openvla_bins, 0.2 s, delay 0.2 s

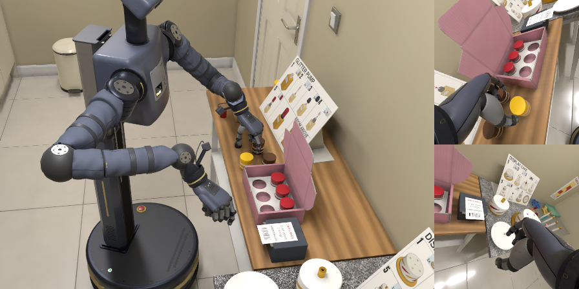R 4 210 1321, 1 80 60, 88 28 -39, 38, tips 15 10 124, 14 83 125, 7 44 74, -10 40 66, -21 39 60. L 120 8 1734, -6 80 60, -81 -39 44, 44, tips 15 -6 125, 15 -87 125, 6 -44 74, -10 -40 66, -21 -39 59. Base. Camera 1187, 4 -78 -62

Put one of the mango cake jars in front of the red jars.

128 128 128 128 128 128 101 128 128 128 128 128 128 128 128 128 128 128 128 128 128 128 128 140 137 128 128 128 116 128 128 128 128 128 128 128 128 128 128 128 128 128 128 128 128 128 128
